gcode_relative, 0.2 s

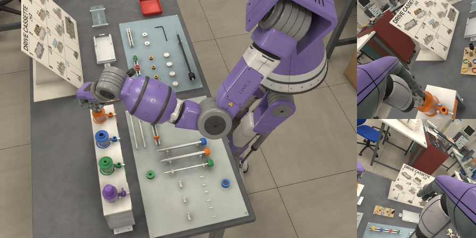R 355 3 480, 0 0 -100, 100 0 0, 96, tips 15 -12 123, 21 106 124, 4 106 125, -13 107 122. L 523 265 183, 0 0 -100, -90 43 0, 0, tips 15 -41 124, 24 -50 125, 6 -50 125, -10 -41 63. Base. Camera 191 944 1141, 6 -57 -82, -99 -11 0

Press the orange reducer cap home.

T2 G91 G1 X0.6 Y0.1 Z-3.9 A0.0 B0.0 C0.0 S0.6
T2 M100 (thumb) 1.3 -7.7 -2.8
T2 M100 (index) -1.0 3.6 -1.0
T2 M100 (middle) 0.2 3.2 -1.8
T2 M100 (ring) 0.0 -0.1 -2.1
